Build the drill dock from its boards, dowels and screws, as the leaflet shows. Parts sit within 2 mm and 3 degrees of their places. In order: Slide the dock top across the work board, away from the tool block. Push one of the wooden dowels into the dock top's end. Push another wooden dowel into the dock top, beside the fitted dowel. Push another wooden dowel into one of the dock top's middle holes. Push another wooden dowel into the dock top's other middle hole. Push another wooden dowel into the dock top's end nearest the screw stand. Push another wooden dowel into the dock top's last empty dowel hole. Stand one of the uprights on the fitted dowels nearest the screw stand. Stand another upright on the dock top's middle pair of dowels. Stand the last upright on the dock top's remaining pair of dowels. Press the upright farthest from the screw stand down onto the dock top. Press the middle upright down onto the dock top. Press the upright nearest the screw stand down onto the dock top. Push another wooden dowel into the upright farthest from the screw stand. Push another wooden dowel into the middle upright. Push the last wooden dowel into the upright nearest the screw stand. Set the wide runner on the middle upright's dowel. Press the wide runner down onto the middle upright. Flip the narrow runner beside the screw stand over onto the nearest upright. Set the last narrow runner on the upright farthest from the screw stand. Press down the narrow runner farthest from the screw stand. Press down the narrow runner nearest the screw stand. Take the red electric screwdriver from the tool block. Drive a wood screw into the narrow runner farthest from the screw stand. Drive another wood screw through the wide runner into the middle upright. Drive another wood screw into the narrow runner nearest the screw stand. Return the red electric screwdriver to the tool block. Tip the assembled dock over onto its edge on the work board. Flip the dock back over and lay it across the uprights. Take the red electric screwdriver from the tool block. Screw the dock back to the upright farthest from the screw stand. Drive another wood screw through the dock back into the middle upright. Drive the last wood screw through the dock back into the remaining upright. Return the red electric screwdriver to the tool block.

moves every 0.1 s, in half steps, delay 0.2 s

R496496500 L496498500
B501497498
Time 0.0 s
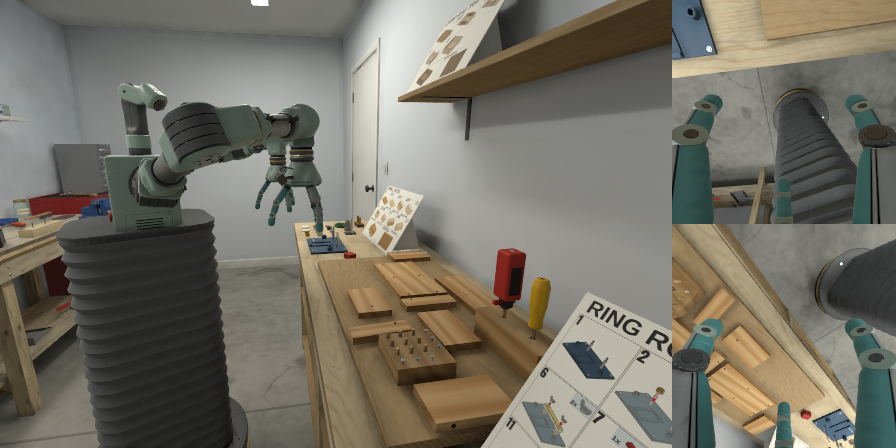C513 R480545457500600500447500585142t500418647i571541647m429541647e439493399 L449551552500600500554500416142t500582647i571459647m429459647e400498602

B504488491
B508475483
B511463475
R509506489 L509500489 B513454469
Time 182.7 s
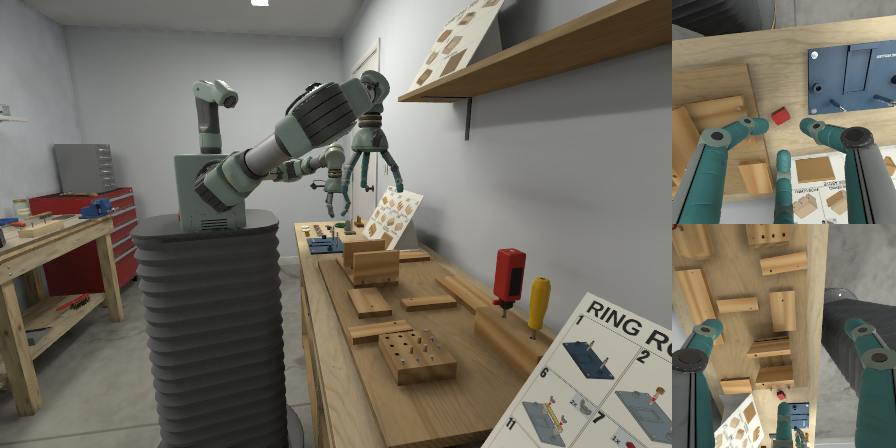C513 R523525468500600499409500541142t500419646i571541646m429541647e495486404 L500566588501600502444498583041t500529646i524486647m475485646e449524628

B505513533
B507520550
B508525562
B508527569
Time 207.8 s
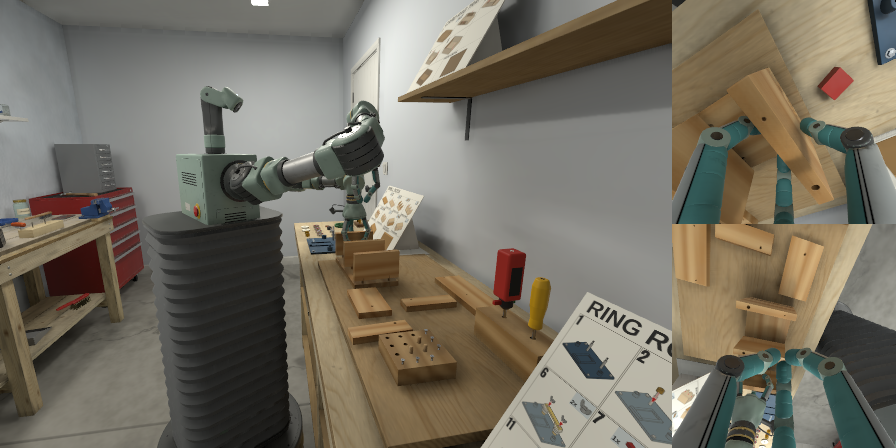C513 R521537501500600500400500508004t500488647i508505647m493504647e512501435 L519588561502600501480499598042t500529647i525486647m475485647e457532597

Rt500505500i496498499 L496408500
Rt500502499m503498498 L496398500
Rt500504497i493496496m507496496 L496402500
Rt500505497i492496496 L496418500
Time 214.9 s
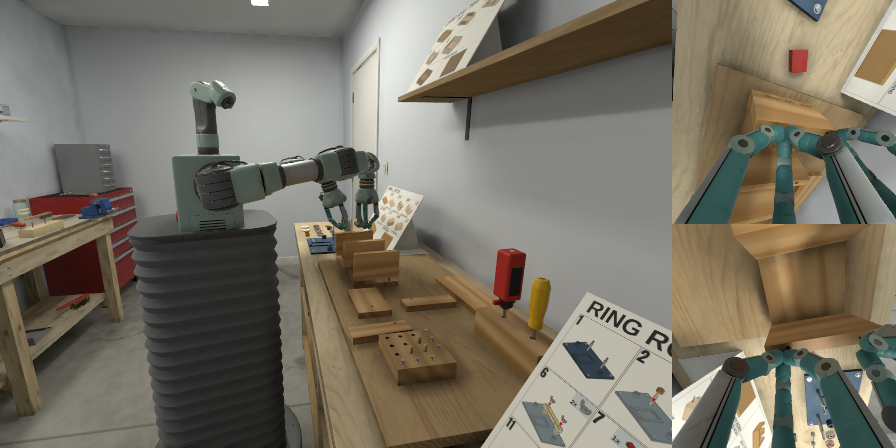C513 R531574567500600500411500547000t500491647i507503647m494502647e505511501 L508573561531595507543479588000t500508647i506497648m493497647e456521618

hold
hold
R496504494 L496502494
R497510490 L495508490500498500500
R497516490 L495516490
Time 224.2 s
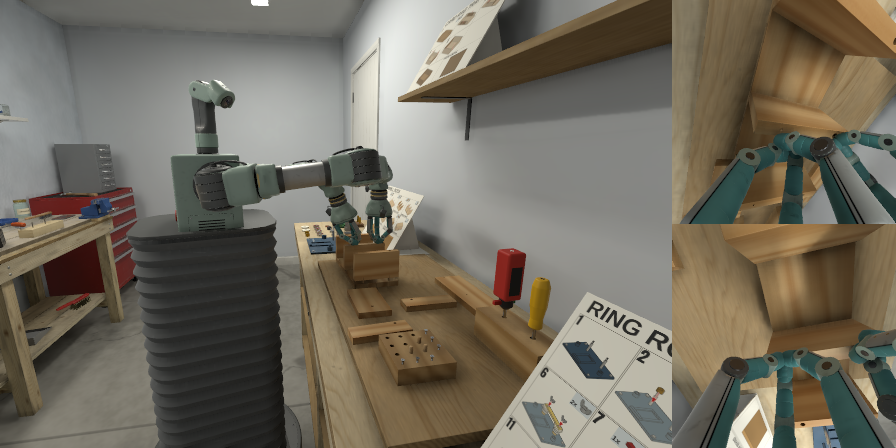C513 R539580533501600500412501547000t500494644i506501644m497503644e517512466 L516581528533594508542478588009t500495640i484493638m491511642e474525590

Lm503489502
hold
hold
hold
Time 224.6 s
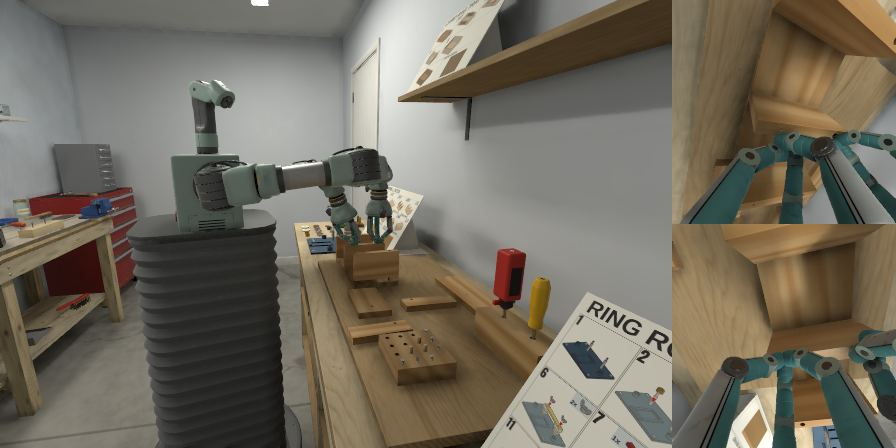C513 R539580533501600500412501547000t500494644i506501644m497503644e517512466 L516581528533594508542478588008t500496640i484493638m491511642e474525590

Rt500535469i458478448m539476448
Rt500531475i461481458m535478458 Lm503490502
Rt500526480i466484467m531480467
Rt500521485i471487475m525483475 Lt500511505
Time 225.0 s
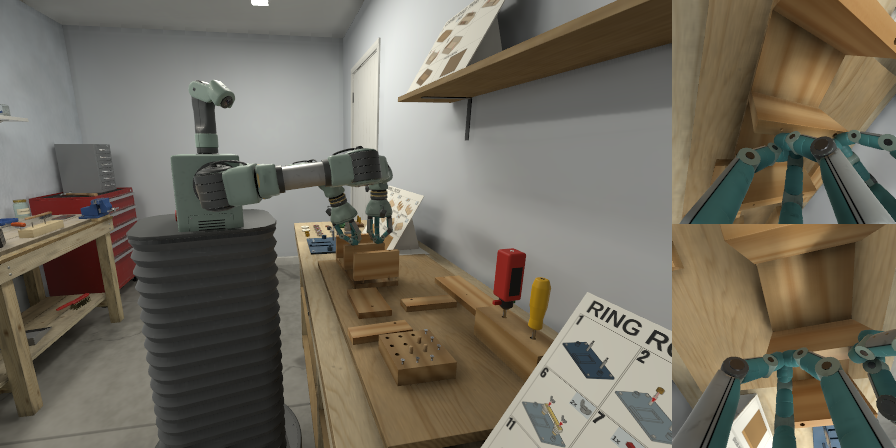C513 R539580533501600500412501547000t500494644i506501644m497503644e517512466 L516581528533594508542478588008t500496641i484493639m491511642e474525590

Rt500515490i478490483m519487483 Li521502509
Rt500509494i485494490m511491490
Rt500503498i494498497m504495496 Lt500509505i520502509m505491501
Rt500518488i476488481m521486481 Li519503509
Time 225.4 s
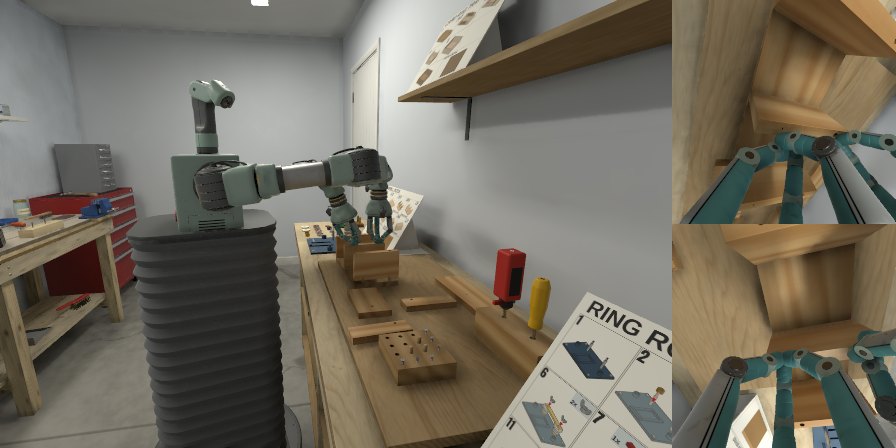C513 R539580533501600500412501547000t500493644i506501644m496503644e517512466 L516581528533594508542478588007t500497640i485493638m491511642e474525590

Rt500532474i463481458m536478458 Lm505492501
Rt500537467i459478446m540476446
Ri459478447m540477447
Li519502509
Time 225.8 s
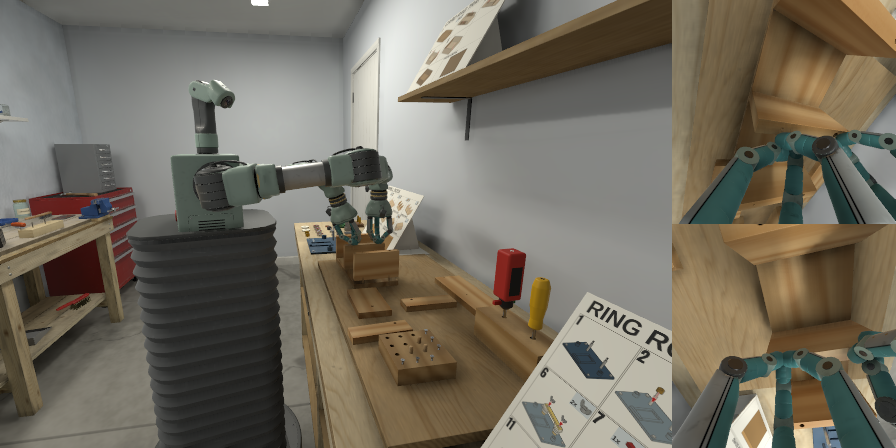C513 R539581533501600500412501547000t500493644i505501643m496502643e517512466 L516581528533594508542478588007t500497640i485493638m491511642e474525590

Rt500536468i458478448m540476448
hold
hold
Rm541476447 Lm505492501
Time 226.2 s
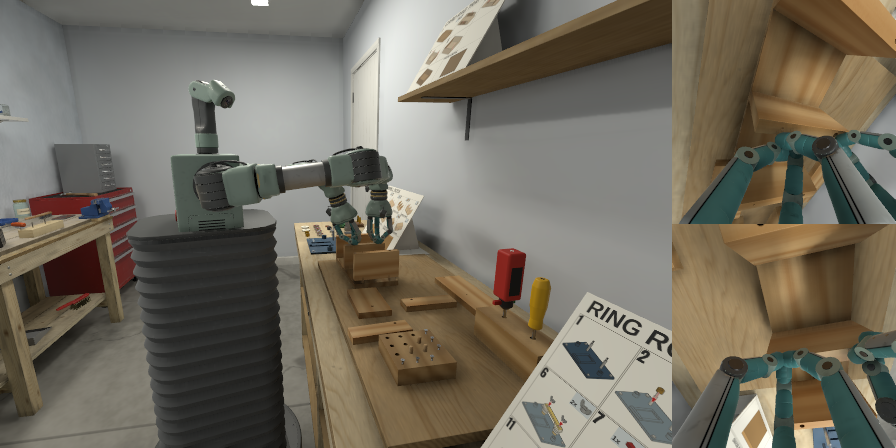C513 R539581533501600500412501547000t500494643i505501643m496502643e517512466 L516581528533594508542478588007t500497640i485493638m491511642e474525590

Rt500537468i458478447 Lt500509505
Ri457477447 Li519502508
Lm504493501
Lm505493501
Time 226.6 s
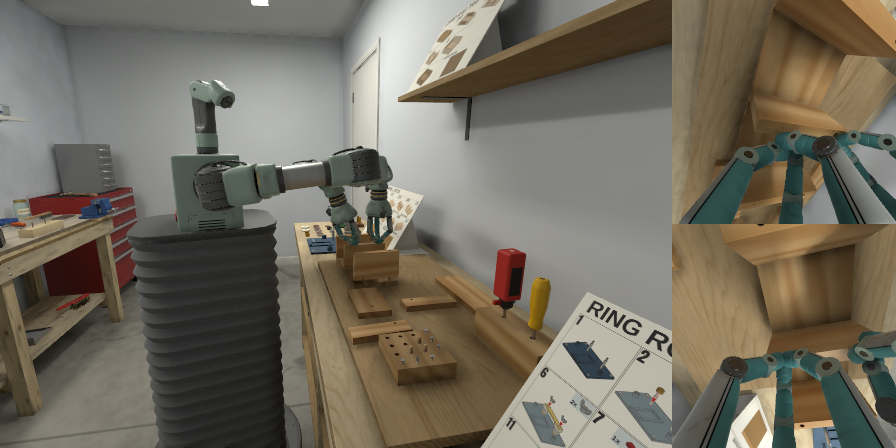C513 R539581533501600500412501547000t500494644i505501644m496502644e517512466 L516581528533594508542478588007t500497641i485493638m491511643e474525590

Lm505493500
Ri457477446
Lm505494500
Rm541476446 Li517502508
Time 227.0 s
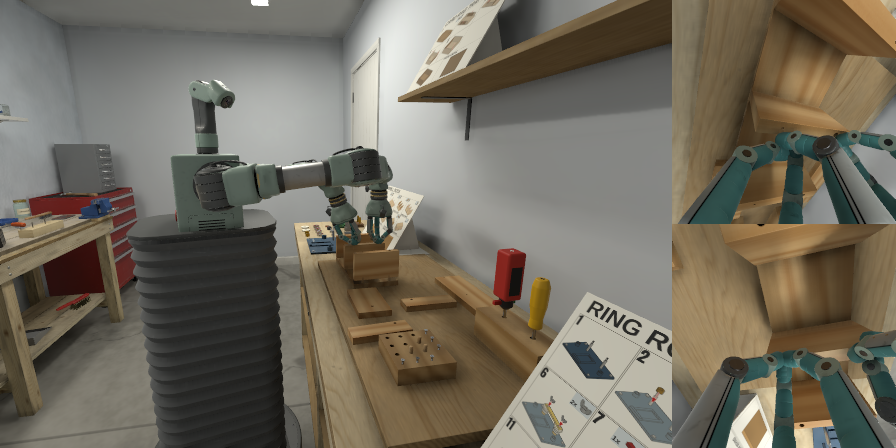C513 R539580533501600500412501547000t500494644i505501644m496502644e517512466 L516581528533594508542478588006t500498641i486493638m491511643e474525590

hold
hold
hold
Rt500533472i460479454m538478454
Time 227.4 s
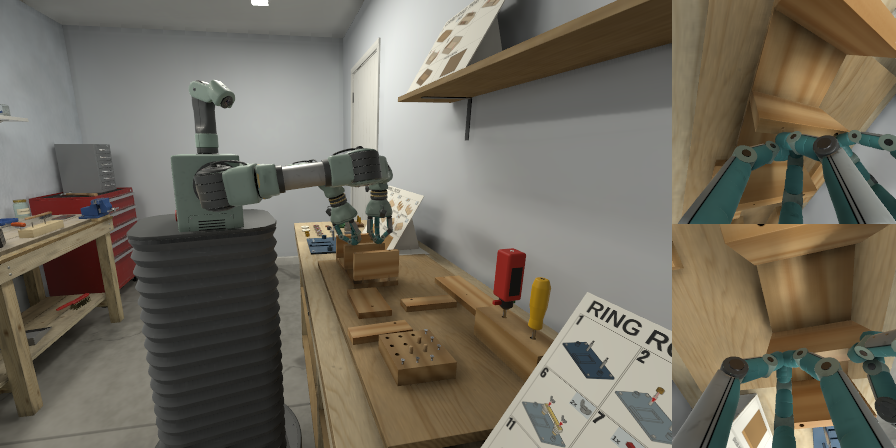C513 R539580533501600500412501547000t500494644i505501644m496502644e517512466 L516581528533594508542478588006t500498641i486493637m491511643e474525590

Rt500529478i464482464m534480464
Rt500523483i469485472m528482472 Li517501508
Rt500518488i475489480m522486480
R498502500t500512493i482493488m515489488 Lt500509504i514497508m503498500
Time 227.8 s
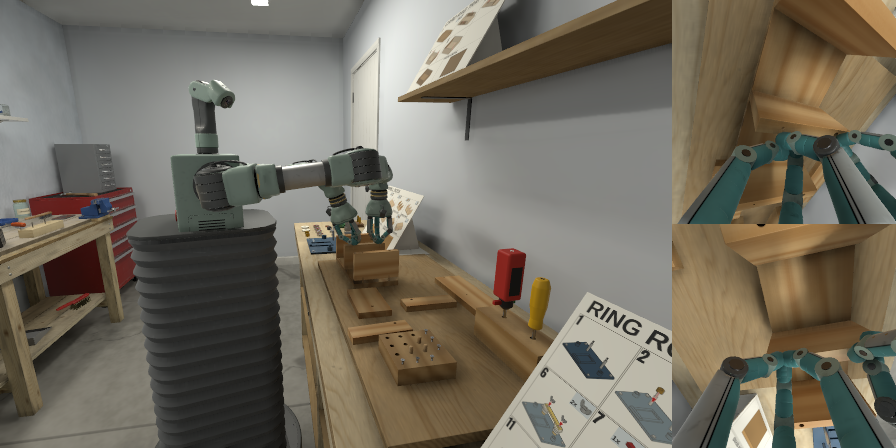C513 R539580533501600500412501547000t500493644i505501644m496502644e517512466 L516581528533594508542478588005t500498641i487493638m491511643e474525590

R498492500t500506496i490497494m508494494 L500492506t500512505i516496509m500497501
R496482500t500499500i499501500m499498500 L498480506t500518506i522492510m495494502
R496470500t500499500i500502500m499499500 L498468506t500522506i525490509m490490502
R496462502i499501500 L496464504t500517504i519496505m492491501
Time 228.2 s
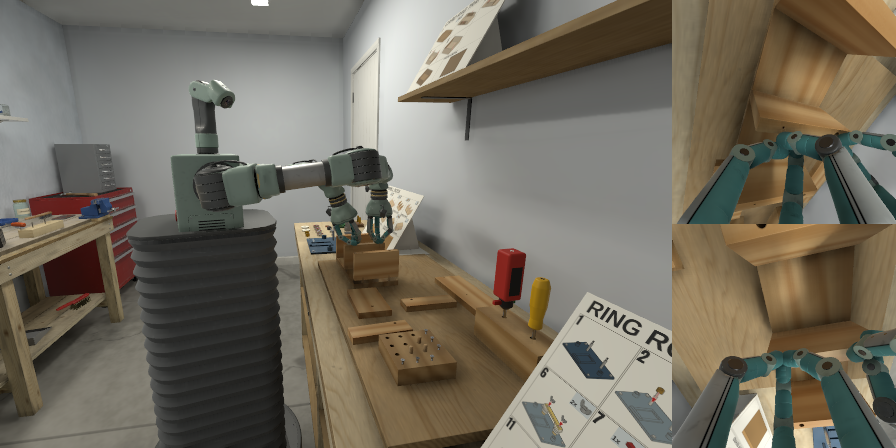C513 R539580533501600500412501547000t500492645i506502645m494502645e517512466 L516581528533594508542478588003t500501641i492491641m489511643e474525590

R494468500 L496470500t500507501i511502501m495493501
L496480500t500501500i505504500m499494501
Rt500515491i481490486m518489486 Lt500499500i501504500m502494501
Rt500529477i465482463m533480463 Lt500498500m503494501
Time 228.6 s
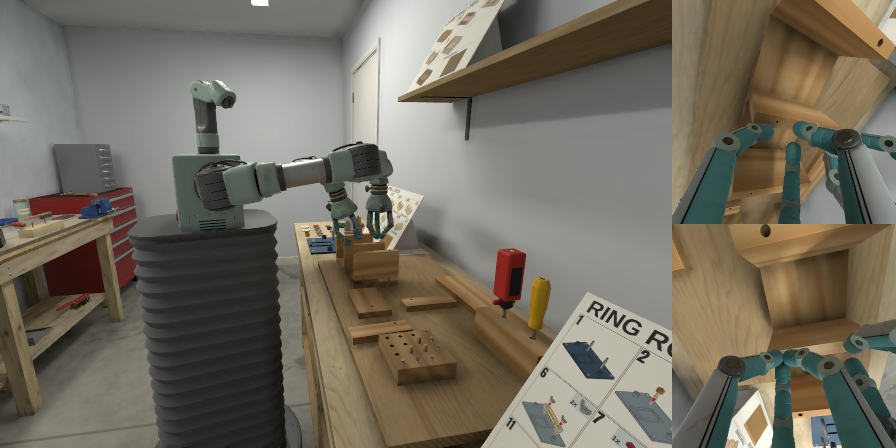C513 R539575533501600500412501547001t500490645i507503645m493502645e516509466 L516577529533594508542478588024t500520647i515487648m481501645e474521590

Rt500526479i468483467m530482467 Lt500498500i499502500m503495501
Rt500519486i476487477m524486477 Lt500498500
Rt500513492i483490486m517490486 Li499501499
Rt500507496i490494493m510494493 Lt500499500m501499500
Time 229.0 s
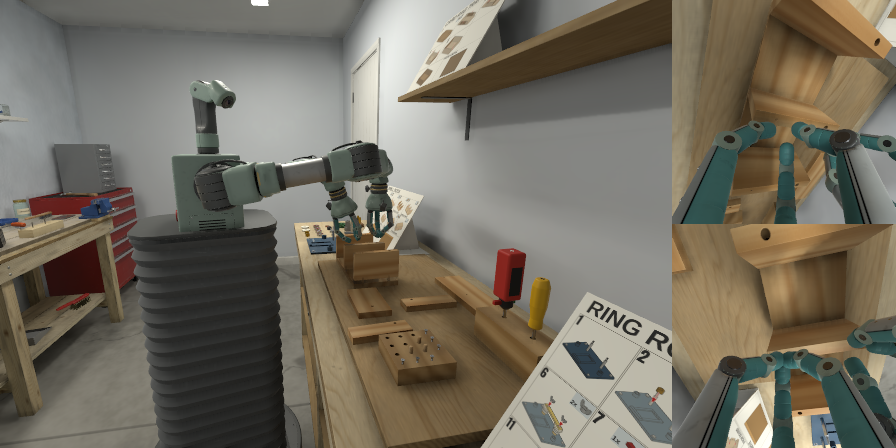C513 R539575533501600500412501547000t500493643i505502643m495501643e516508466 L516576529533594508542478588020t500518647i515490648m484494646e474520590

R496496504t500500499i498499498m503499498 L496498502
Rt500497501i502501501m498502501 Lt500499500i500501500
Ri502501501 Lm501500500
Lt500499500m501499500
Rt500514492i483490487m518491487 Li499501500
Rt500529478i466481465m534481465
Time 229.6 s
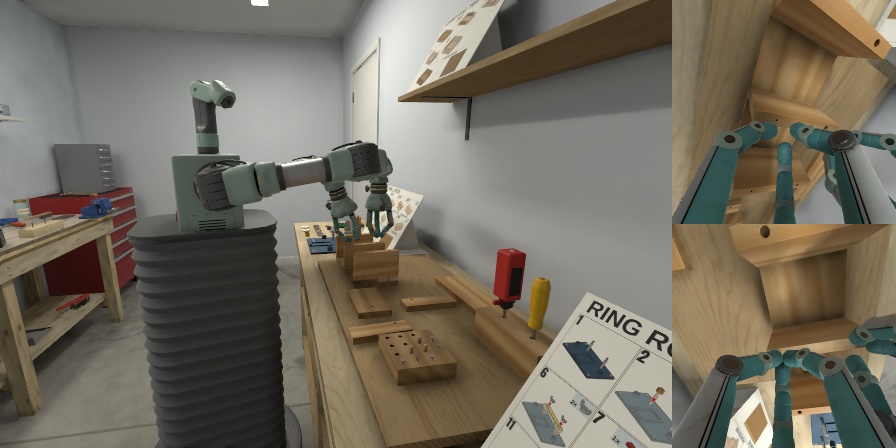C513 R539575533501600500412501547002t500489644i507503644m492503644e516508467 L516576529533594508542478588018t500517647i514491647m485493646e474520590

Rt500534471i462479453m538479453
Rt500528478i467481464m533482464
Rt500522483i473484472m527485473
Rt500516488i479487480m522488481
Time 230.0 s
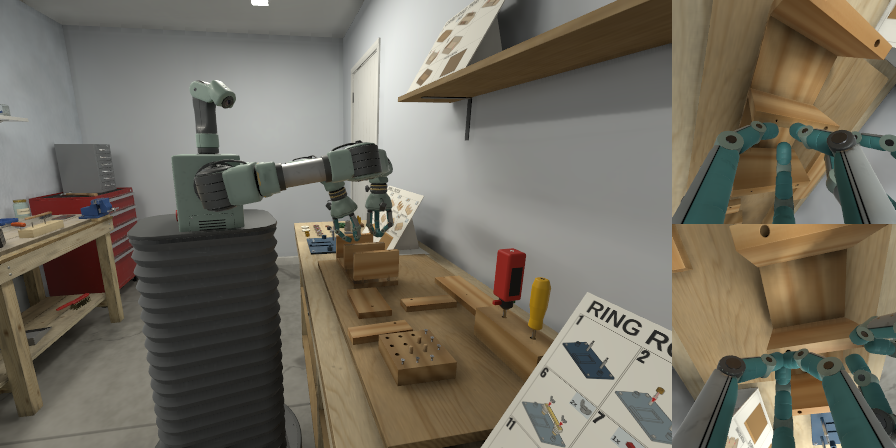C513 R539575534501600500412501547000t500492642i506501643m495502642e516508467 L516576529533594508542478588016t500516647i514492647m486492646e474520590

Rt500510493i485490488m515492489
Rt500504497i493495494m508496495
Rt500499500i500499500m500501500
Rt500497501i503501502m497503502
Rt500497501m497502502
hold
Rt500516491i481489485m519489485
Rt500531478i465481463m535480463
Rt500533473i463480454m537480455
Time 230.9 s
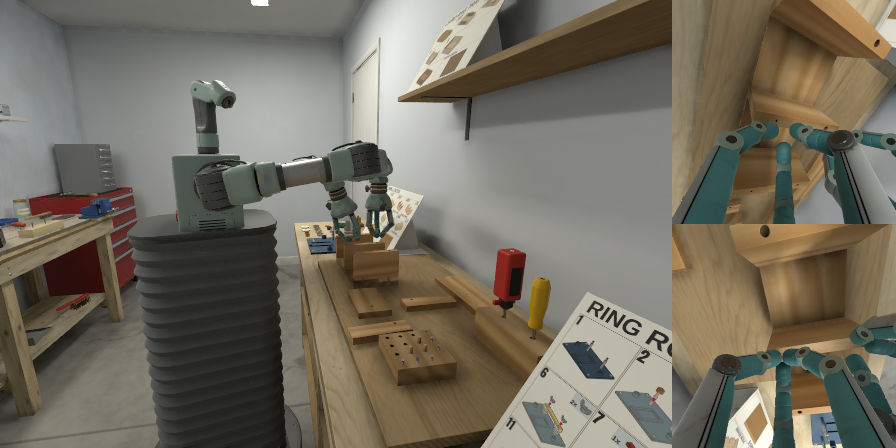C513 R539575534501600500412501547004t500488644i509502644m492504644e516508467 L516576529533594508542478588016t500516647i514492647m486492646e474520590

Rt500526479i468483465m531482466
Rt500520485i473486474m525484475
Rt500514490i478489482m519487483
Rt500509494i485493489m512491490
Rt500503498i492498496m505495496
Rt500497501i500502501m498500501
Rt500496501i502503502m496501502
Rt500497501
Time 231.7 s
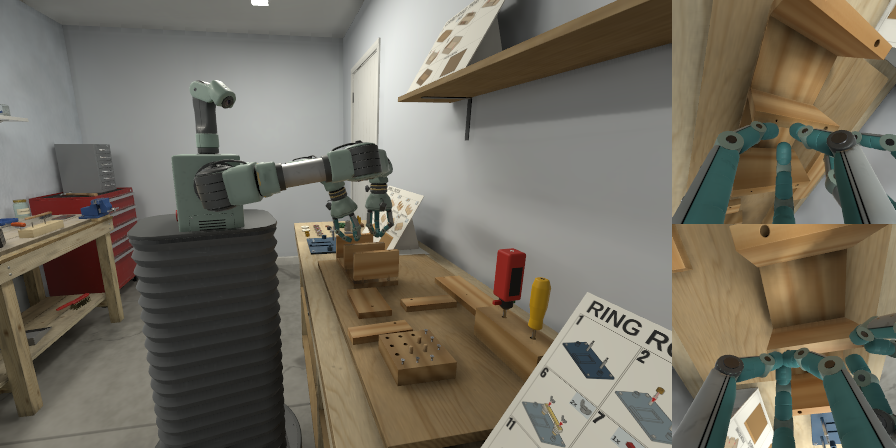C513 R539575534501600500412501547000t500491642i507501643m495502642e516508467 L516576529533594508542478588016t500516647i514492647m486492646e474520590

Rt500507497i492497495m507495495
Rt500524485i473485475m527484475
Rt500534472i463479453m537479453
Rt500528477i467481461m533481461
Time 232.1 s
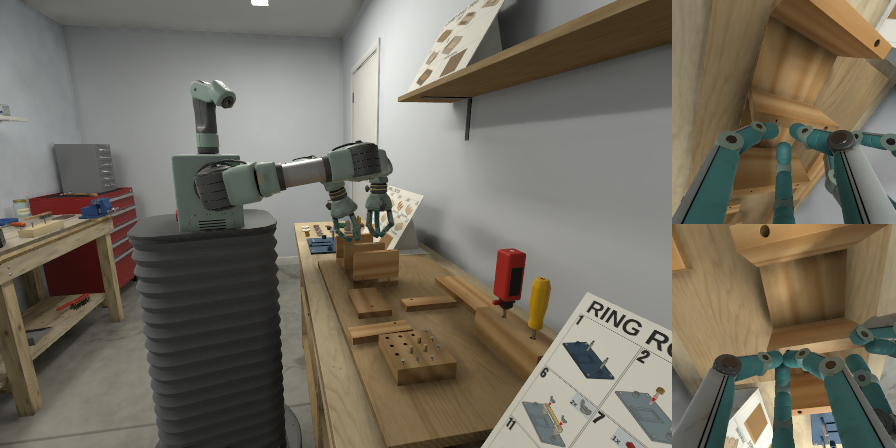C513 R539575534501600500412501547000t500491642i506502643m494502643e516508467 L516576529533594508542478588016t500516647i514492647m486492646e474520590

Rt500522483i473484471m528485471
R498498500500500502500t500517488i478487480m523488480 L496496502498500502500t500497500i497502500m502502500
R500504502497498514500t500511492i485490487m517492487 L494490502485502511500t500495500i495503500m504502500
R500508506494498526500t500505496i491494493m511495493 L490486503470506522500t500495500m504502500
R499510508494498526500t500499500i498498499m504500499 L490492503464506525500t500495500i495503500m504502500
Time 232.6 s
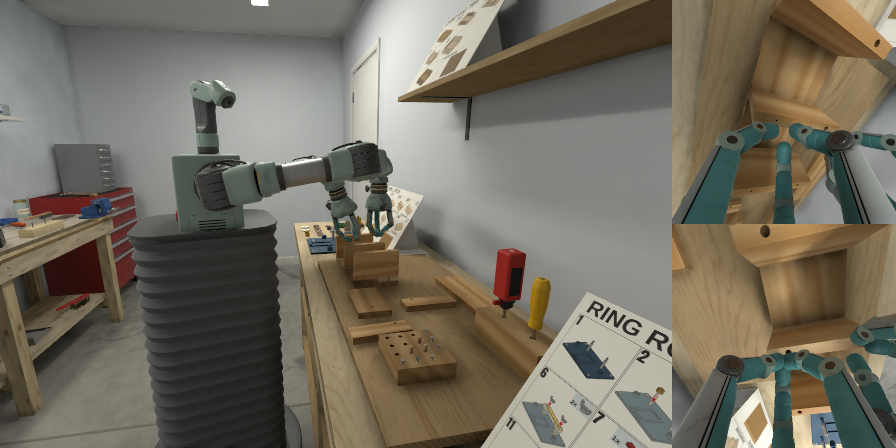C513 R539575533501600500412501547000t500493641i504503642m494502642e516508467 L516576529532594508542478588013t500514647i512493647m487492647e474520590

R497504508t500495502i504502503m497503503 L492502505468506522500t500495500i495503500m504503500
Rt500496502 L494508504t500495500i495503500m504503500
Rm499502502 Lt500495500m504503500
Rt500514493i483490488m517491488 Lt500498499i497502498m502501499
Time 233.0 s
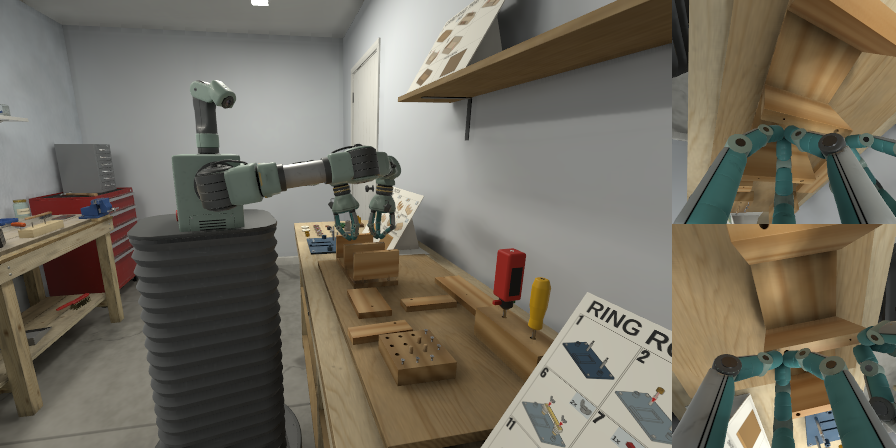C513 R539577535488599497412491547003t500489643i507503644m492503644e516510472 L515576529520598490546499589002t500508647i507496647m491495647e472526596

Rt500530479i466480465m534481465 Lt500495498i492505496m506503497
Rt500535469i461478448m539478448 Lt500494497
Rt500529475i465480457m535480457 Lm506503497
Rt500523481i469483466m530483467
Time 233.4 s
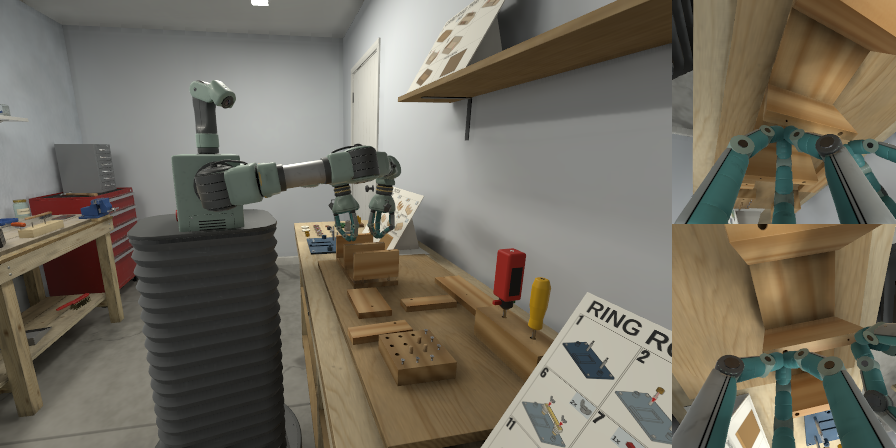C513 R539576534488599498412491547000t500493641i505502642m495502642e516510472 L514576529519598488547502588000t500507647i506496648m493496647e471528597

Rt500518487i474486475m525486476
Rt500512491i480489483m519489483
Rt500507495i487493490m512493490
Rt500501498i494496496m505496496 Lt500495497i494504496
Rt500496502i502501502m498501502 Lt500496497
Rt500495502i503502502m497502502
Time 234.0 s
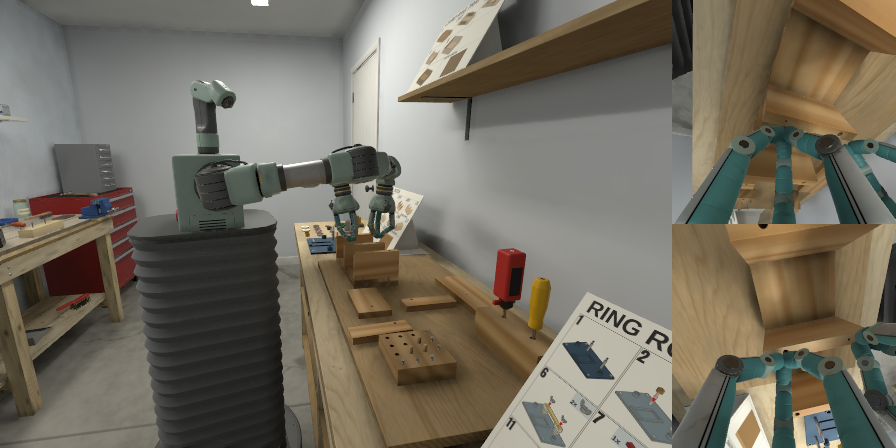C513 R539577534488599497412491547000t500492641i506502642m495502642e516510472 L515576529519598488547502588000t500507647i506496648m493496647e471528597

Rt500497502m498502502 Lt500496498
Rt500510495i487493491m513493491 Li494503496
Rt500527482i469483470m531482470
Rt500535471i462479452m538479452
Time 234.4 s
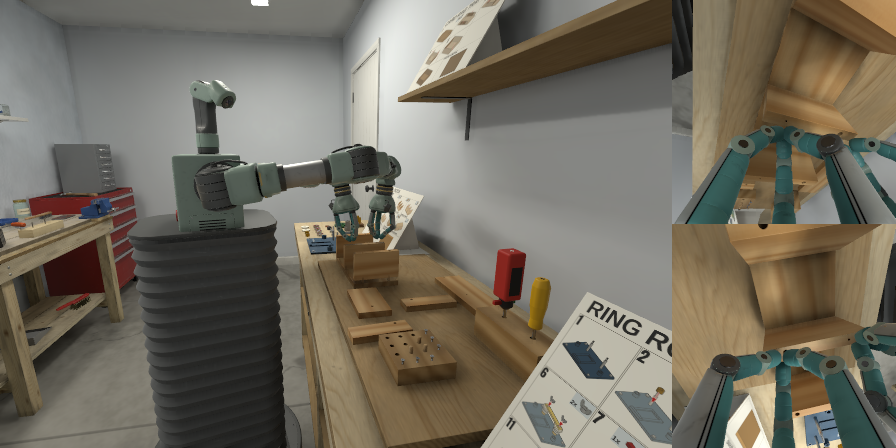C513 R539577534488599497412491547004t500487643i508503644m492504644e516510472 L515576529519598488547502588000t500507647i506496648m493496647e471528597

Rt500528478i467482463m532482463 Li494503497
Rt500521484i472485472m527484472
Rt500515489i477488480m522487480
Rt500510493i484492488m515491488
Rt500504497i491496494m508495494
Rt500498501i498500500m501499500
Rt500495502i503502502m496502502 Lt500496498
hold
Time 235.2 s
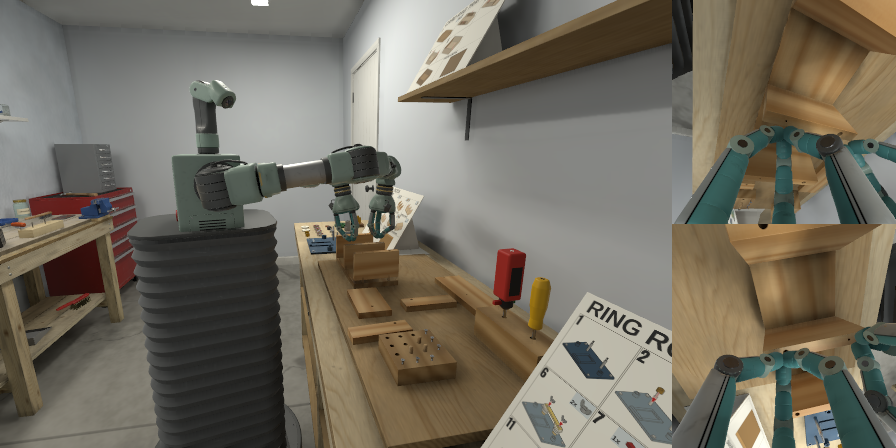C513 R539576534488599497412491547000t500491642i506502643m495502642e516510472 L515576529519598488547502588000t500507647i506496647m493496647e471528597

Rt500499500i499500500m500499500
Rt500519489i477488482m522487482
Rt500533475i463480459m537479459
Rt500534470i462479450m538479450 Li494503497
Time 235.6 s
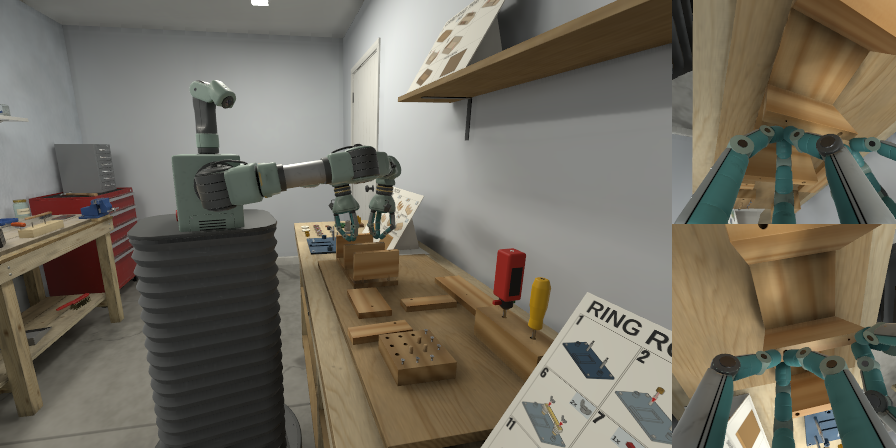C513 R539576534488599497412491547002t500489643i507502644m493503643e516510472 L515576529519598488547502588000t500507647i506496647m493496647e471528597

Rt500528477i467481461m534481461
Rt500522482i471483469m529484469 Lt500497498
Rt500517488i477487478m524487478
Rt500511492i483490485m518491485
Rt500505496i490494492m511495492
Rt500500499i497498498m504499498
Rt500495502i503502503m497503503
Ri503502503
Rt500499501i500500501m500501501
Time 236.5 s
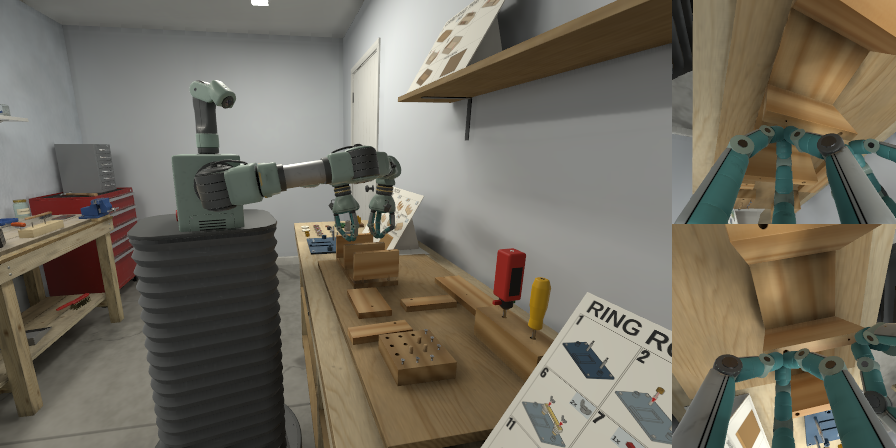C513 R539576534488599497412491547000t500491641i506502642m494502642e516510472 L515576529519598488547502588000t500508647i506496647m493496647e471528597

Rt500518489i478488481m522487481
Rt500533476i463479458m537479458
Rt500534471i462479449m538479450
Rt500527478i466481460m533481461
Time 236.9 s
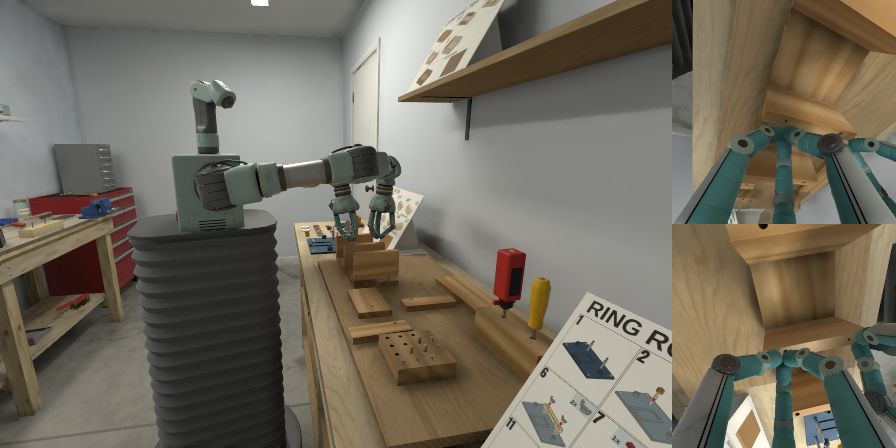C513 R539576534488599497412491547000t500491641i506502643m494502643e516510472 L515576529519598488547502588000t500508647i506496647m493496647e471528597

Rt500521483i471484469m528482470
Rt500516488i476487478m522485478
Rt500510492i482491485m516488485
Rt500505496i489494492m510492492
Rt500499500i496498498m503497498
Rt500495503i503503503m496501503
Li495502497
Ri502502502 Lm505503497
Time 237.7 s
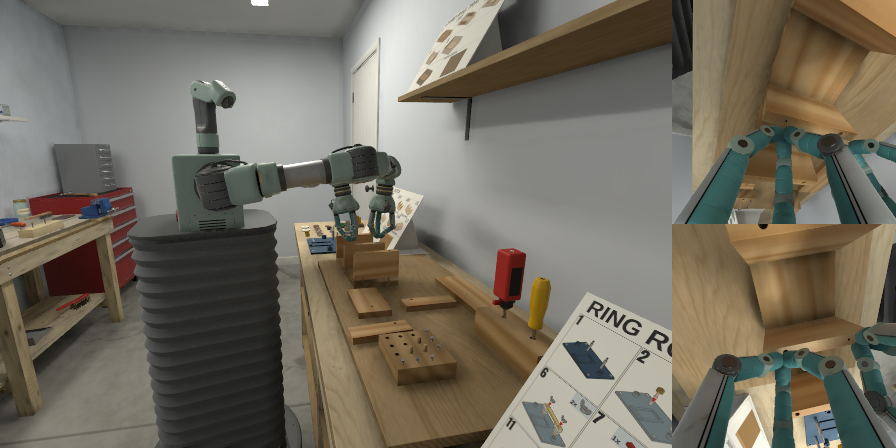C513 R539576534488599497412491547000t500490641i506502643m494502642e516510472 L515576529519598488547502588000t500508647i506496647m493496647e471528597

Rt500511495i487493491m513493491
Rt500527482i468482469m532482469
Rt500535471i462478451m538479451
Rt500528478i467481462m533482462
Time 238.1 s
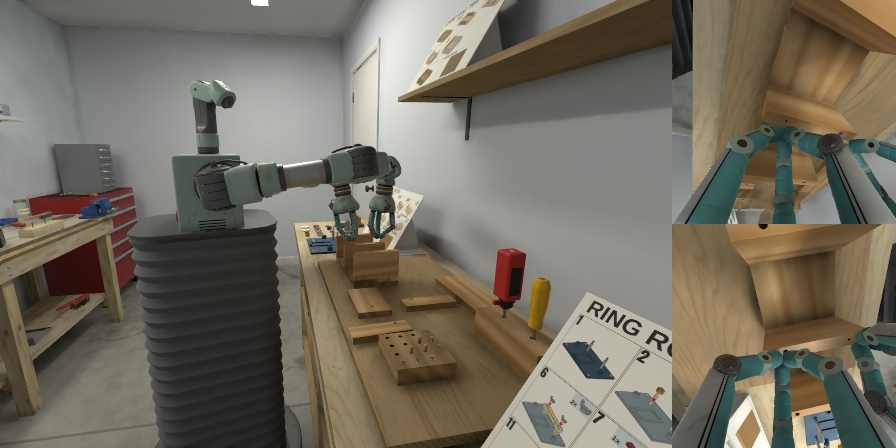C513 R539576534488599497412491547000t500491642i505502643m494501643e516510472 L515576529519598488547502588000t500508647i506496647m493496647e471528597

Rt500522483i473484471m529485471
R496500502t500516488i479486480m523488480 L496500500
R496502504t500510493i485490487m517492487 L496502502
R496504504t500504497i492494494m510496494 L496504502
Rt500498500i500498499m502501499
Rt500495502i504501502m497503502
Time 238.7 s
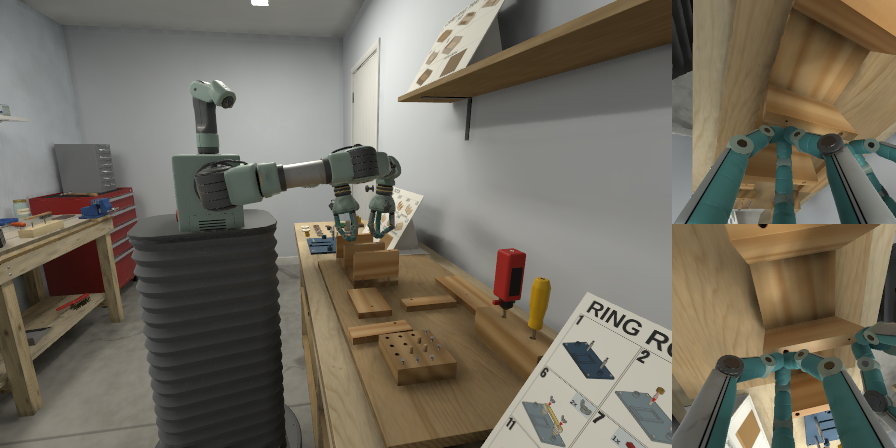C513 R539577535488599497412491547000t500492641i505502642m494501642e516511472 L514576529519598488547502588000t500508647i506496647m493496647e471528597

R496498500
Rt500498501m499502502
Rt500518490i479488484m521489484
Rt500532476i464480460m536479460
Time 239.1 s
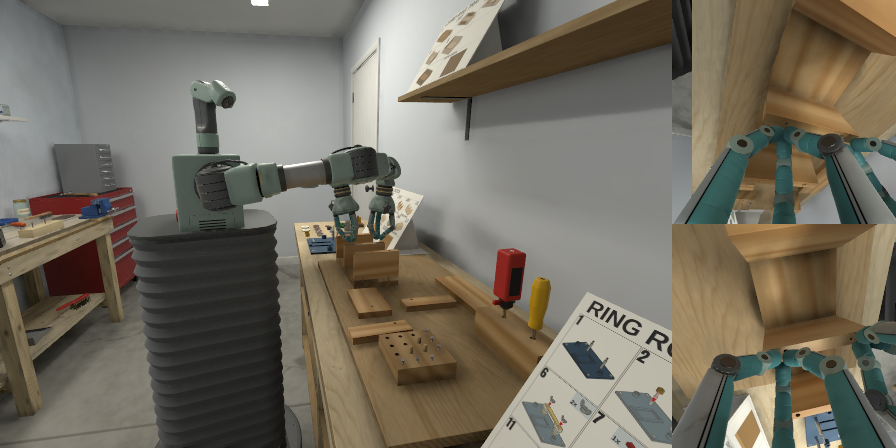C513 R539577535488599497412491547004t500488643i508503644m492504644e516511473 L514577529519598488547502588000t500508647i506496647m493496647e471528597

Rt500535469i462479448m538478448
Rt500528476i465481459m533481459
R496500500t500523482i470484469m528483469 L498500500498500500500
R494506500t500517487i475487477m522485477 L498506500
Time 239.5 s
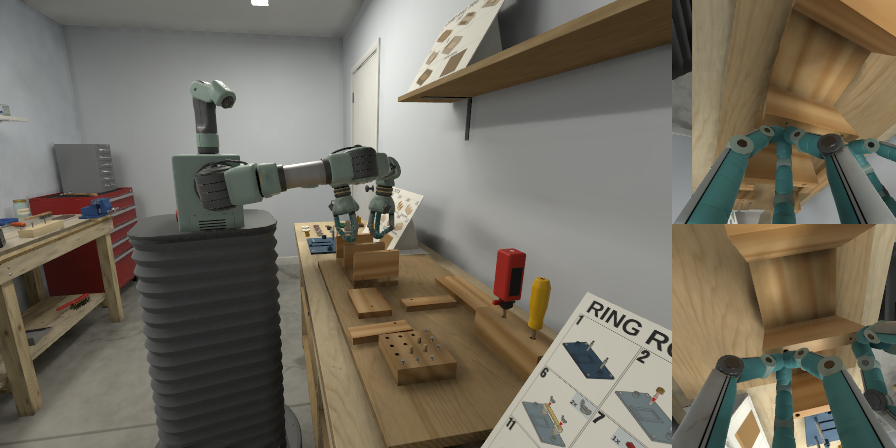C513 R539577535488599497412491547000t500494641i506501642m496502641e516511473 L514577529519598488547502588000t500508647i506496647m493496647e471528597

R492514501t500512492i481491485m516488485 L498512500
R492518501t500506496i488495492m510492492 L498516500
R492520501t500501499i495499498m503496498 L498520500
R494524502t500495503i502504503m496501503 L498522500
